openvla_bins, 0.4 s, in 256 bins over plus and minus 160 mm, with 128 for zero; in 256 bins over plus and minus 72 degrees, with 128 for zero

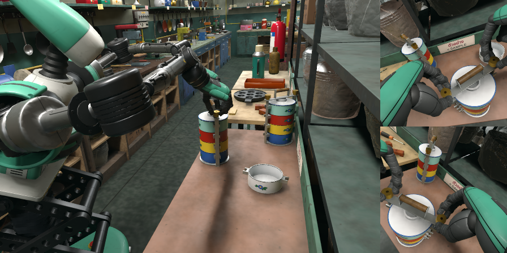R 85 -50 884, 1 76 65, 99 -11 11, 12, tips 15 34 124, 23 61 125, 6 61 124, -10 40 62, -21 40 56. L 73 -98 1004, 3 100 9, -100 2 8, 12, tips 16 -33 124, 24 -60 125, 7 -61 125, -10 -40 63, -21 -39 56. Base. Camera 507, -6 -92 -38

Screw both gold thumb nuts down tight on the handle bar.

127 128 129 132 201 158 0 127 125 131 128 131 129 128 130 129 128 129 126 128 128 126 129 127 128 131 186 152 1 127 131 131 128 126 129 128 126 130 128 128 126 128 128 127 128 128 128
